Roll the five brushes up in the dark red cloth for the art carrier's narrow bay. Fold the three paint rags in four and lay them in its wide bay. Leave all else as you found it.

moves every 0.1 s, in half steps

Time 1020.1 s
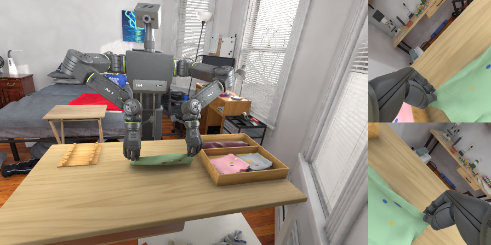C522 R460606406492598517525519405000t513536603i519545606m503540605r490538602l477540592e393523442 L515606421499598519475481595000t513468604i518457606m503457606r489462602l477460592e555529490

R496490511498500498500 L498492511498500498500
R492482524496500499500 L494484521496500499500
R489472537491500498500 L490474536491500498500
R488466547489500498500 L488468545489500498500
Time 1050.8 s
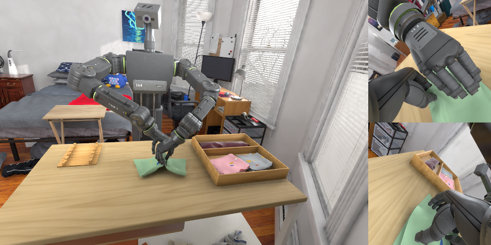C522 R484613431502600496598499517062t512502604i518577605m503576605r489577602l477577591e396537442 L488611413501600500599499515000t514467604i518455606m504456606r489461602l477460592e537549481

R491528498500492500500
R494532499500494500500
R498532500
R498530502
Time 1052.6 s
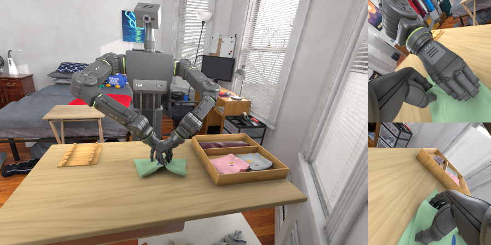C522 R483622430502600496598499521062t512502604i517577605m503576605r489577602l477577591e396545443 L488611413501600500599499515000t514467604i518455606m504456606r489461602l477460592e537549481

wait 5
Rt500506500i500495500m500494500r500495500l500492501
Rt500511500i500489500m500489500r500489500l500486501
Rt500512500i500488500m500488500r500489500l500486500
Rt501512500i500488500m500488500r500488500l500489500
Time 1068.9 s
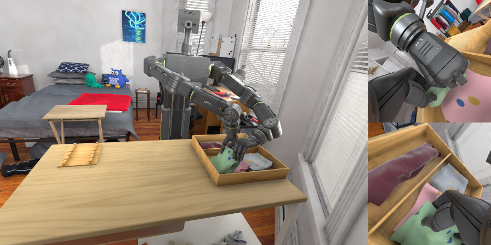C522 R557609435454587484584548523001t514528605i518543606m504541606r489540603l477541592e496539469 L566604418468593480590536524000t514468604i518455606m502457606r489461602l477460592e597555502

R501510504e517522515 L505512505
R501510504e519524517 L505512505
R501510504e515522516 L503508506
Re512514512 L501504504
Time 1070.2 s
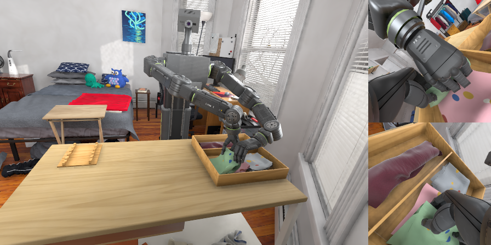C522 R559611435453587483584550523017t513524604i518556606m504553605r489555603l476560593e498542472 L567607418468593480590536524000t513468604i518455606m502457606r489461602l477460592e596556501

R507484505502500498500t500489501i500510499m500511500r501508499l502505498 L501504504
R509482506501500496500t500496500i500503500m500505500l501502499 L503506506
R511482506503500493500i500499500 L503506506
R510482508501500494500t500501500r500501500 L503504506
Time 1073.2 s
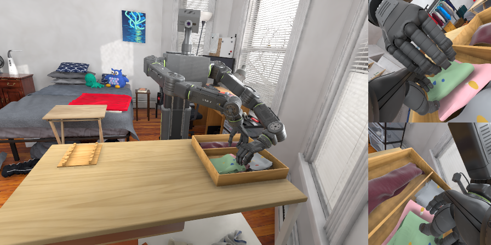C522 R568600439478597491594524525030t513518605i518561605m504560605r489560602l477562591e490540466 L575610420475595483592529525028t513481604i518440605m504440605r489440602l477438591e596555501

R490496502501500492500 L505480507502500487500
R490496500502500489500 L505476507502500487500e521480502
R490496502502500489500 L503472506504500487500e518472501
R490498500502500491500 L503468504504500487500e514472497
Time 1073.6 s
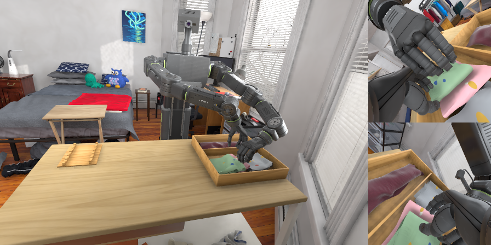C522 R567600438483598491595519525030t513518605i518561605m504560605r489560602l477562591e486541464 L576607421482597484594522525028t513481604i518441605m504440605r489440602l477438592e600552503

R492498501502500491500 L500464502504500487500
R492498499 L498466502504500489500
R494498501501500496500 L499472504502500491500
L497482505
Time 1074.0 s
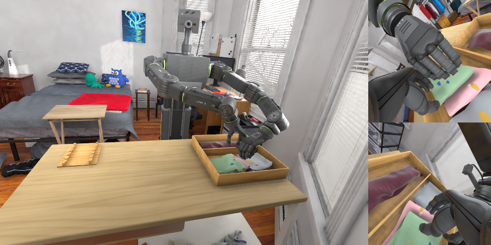C522 R567599438487599493596515525030t513518605i518561605m504560605r489560602l477562591e484541463 L577602421488598486595515526028t513481604i518441605m504440605r489440602l477438591e603548503

R496498503
L498494502500500498500
hold
hold
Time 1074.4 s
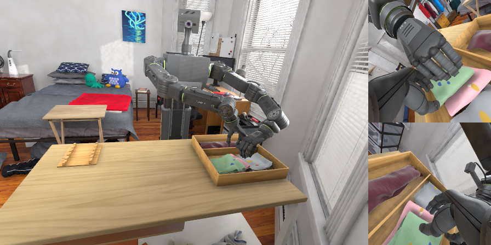C522 R567599438487599493596515525030t513518605i518561605m504560605r489560602l477562591e484542463 L577601421489598486596514526028t513481604i518441605m504440605r489440602l477438591e603548503

L496498503
R494494503502502498500t500495500i500505500m500506500r500506500l500505500 L496494503500498500500t500506500i500493500m500494500r500494500l500494500
R491488504502506498500t500492500i500507500m500508500r500508500l500508500 L499488504502496498500t500508500i500491500m500492500r500491500l501494500
R485480507501512496500 L501476506503490495500l501494500
R478470510503520495500 L504466509505484495500i500497500l500496500
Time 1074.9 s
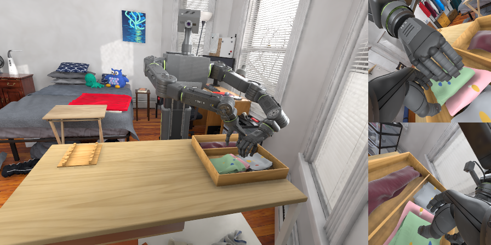C522 R566598438488599494596513523042t513512605i518567605m504567605r489567602l477569592e481541462 L577600421491599487595513528042t513488604i518433605m504433605r489432602l477432592e604547504

R472464513503526493500 L504460511507480493500r500499500
R468462514505530493500 L505458513509476492500
R466464512502530491500 L506460513507474493500
R466470512503532493500 L507466515507472495500
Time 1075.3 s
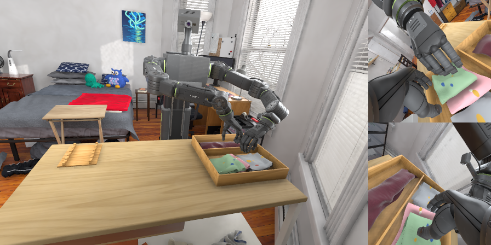C522 R562593440491600497599509508045t513510605i518568605m504568605r489568602l477570591e472538459 L579594423496599490591507540044t513489604i518432605m504432605r489431602l477430592e609543507

R463474511503534493500 L510470519506470497500
R462476513502536491500 L508474521506466497500e532468531
R459478512501538492500 L509474525506462497500e532468531
R457478512501540492500 L509476529506460497500e530470531
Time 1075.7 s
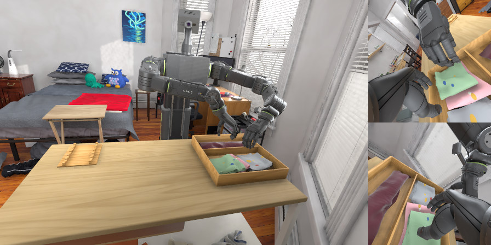C522 R556589442495600499599505488045t513510605i518568605m504568605r489568602l477570591e462534456 L581589426500600493582504556044t513489604i518432605m504432605r489431602l477430592e615538512

R457480512501540492500e448490495 L512478530506460497500e529470537
R457482512501542494500 L512482532504458497500
R459486510501542494500 L512484532504458499500
R461488507499542496500 L512484532504458501500
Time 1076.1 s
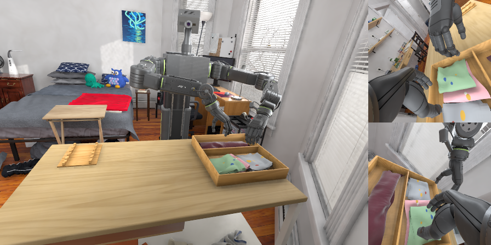C522 R549586444499600500594501465045t513510605i518568605m504568605r489568602l477570591e453532456 L583586431503600496567501574044t513489604i518432605m504432605r489431602l477430592e620533519

R461490507500540498500 L512486532504458501500
R463492507500540500500 L511490535502458502500
R462492505500540500500 L511490537502458502500
R462494505500540500500 L511492539501458504500
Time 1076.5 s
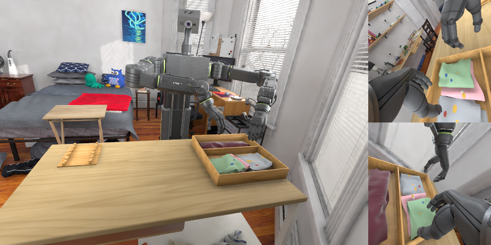C522 R543584444500600500583500445045t513510605i518568605m504568605r489568602l477570591e448532456 L585585436503600499547500588044t513489604i518432605m504432605r489431602l477430592e624530525

R462494503500540500500 L513490538501458504500
R464494503500538500500e486494501 L514492540501458504500
R466494502500538500500 L512492541500458502500e514490534
R466496502500536500500 L510494541502460502500
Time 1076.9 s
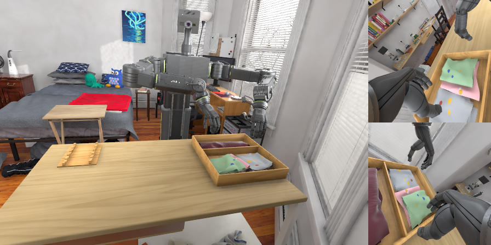C522 R538584445500600500569500427045t513510605i518568605m504568605r489568602l477570591e446532456 L588584442501600499525500597044t513489604i518432605m504432605r489431602l477430592e627529532

R468496502500536500500e498482500 L509494539500462502500
R470498502500532500500e502468498 L505498540502466502500
R474498501500530500500e506458499 L505498540500468502500
R476500502500528502500e506458499 L503500540500470500500
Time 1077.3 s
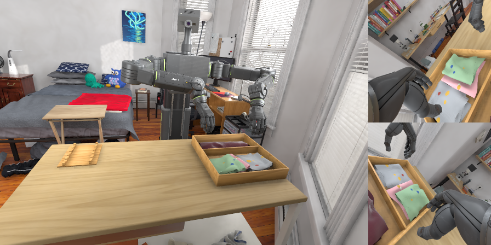C522 R533583445500600500554500416045t513510605i518568605m504568605r489568602l477570591e445528456 L589583449500600500505500600044t513489604i518432605m504432605r489431602l477430592e629528537

R476498502500528502500e510460500 L503496540500472500500
R478498504500526502500e510466500 L501498540500474500500
R480498502500522500500e506472501 L499498537500478500500
R484498503500516500500e506478501 L498498531500484500500
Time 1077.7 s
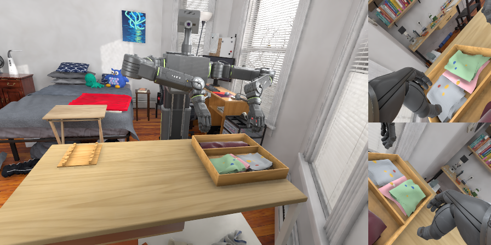C522 R530583445500600500540500409045t513510605i518568605m504568605r489568602l477570591e446522456 L590583455500600500489500599044t513489604i518432605m504432605r489431602l477430592e630528541

R488500502500512500500e506484501 L498498521502490500500
L498498513502494500500
hold
hold
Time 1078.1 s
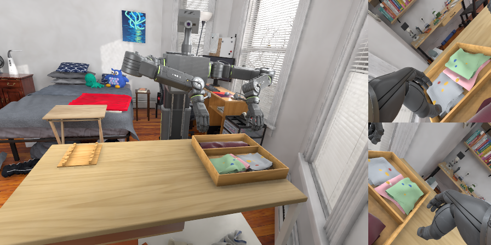C522 R528583445500600500535500407045t513510605i518568605m504568605r489568602l477570591e447520456 L590583458500600500484500599044t513489604i518432605m504432605r489431602l477430592e630528542

hold
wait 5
R494492503498500500500t500495500i500505500m500505500r500505500l499505500 L497492507498500498500t500506500i500495500m500494500r500495500l500495500
R487484508496500499500t500490500i500511500m500511500r500511500l500507499e494478503 L496484511496498499500t500511500i500489500m500489500r500489500l500492499
R476470513493502497500t500485500i500516500m500515500r500514500l500510497e485460507 L496470521494498499500t500516500i500484500m500484500r500485500l500490497
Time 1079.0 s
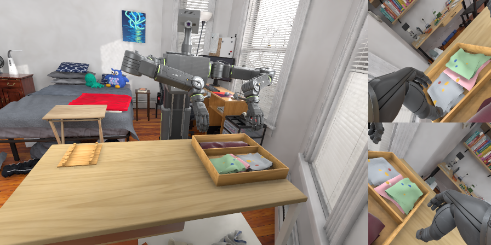C522 R528582445500600499535499406059t513504605i518575605m504576606r489576602l477576591e447519456 L590582458500600499484501599059t513497604i518424606m503424605r489424602l477423591e630528543

R469460518491504498500t500485499i500514500m500515500r500513500l500510496e484440511 L495462527492496499500t500515499i500485499m500485500r500485500l500489495
R461456521491506498500r500509500e481434516 L494456534492496499500t500510499l500493497
R459456522491506498500i500504500r500506500l500505498e477430519 L494454534491494498500l500494497
R459458522491506498500l500503498e477434520 L494456532491494498500l499496498
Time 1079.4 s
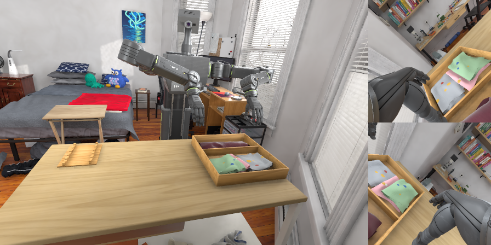C522 R522575448502600494533494406081t513492604i518587605m504588605r489588602l477586587e443509459 L589575463501600494481506598080t513509603i518412605m503412605r489412602l477415587e631527548

R457458522491506498500e480432524 L496460531489494498500l500498499
R455460523489506498500e476432527 L496462531489494498500
R453460523489508496500l499502499e480430532 L496462533489492498500
R453462523489508496500e482436534 L496464531489492498500
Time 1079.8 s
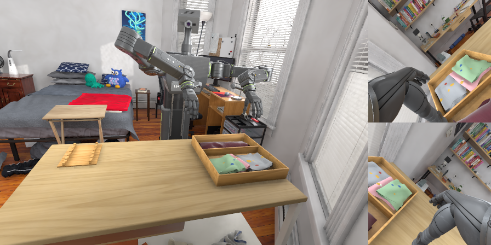C522 R515569452504599488529487405081t513491604i518587605m504588605r489589602l477585587e440498463 L589569468503599488478512597080t513510603i518412605m503412605r489412602l477413586e632526554

R457466520491508498500e484440534 L495466529489494498500
R464472517492506499500e489452528 L496474523491494498500
R474480511e494462523 L497480517
Re499478514
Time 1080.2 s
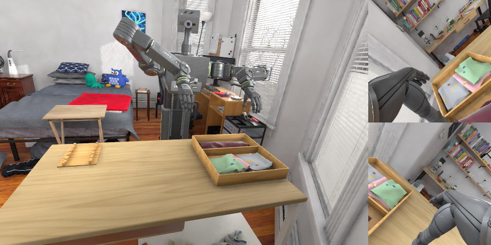C522 R510564454504599483526483405081t513491604i518587605m504588605r489589602l477587586e437489468 L589564471504599484475517595080t513510603i518412605m503412605r489412602l477413586e632525557

R493494503
hold
hold
hold
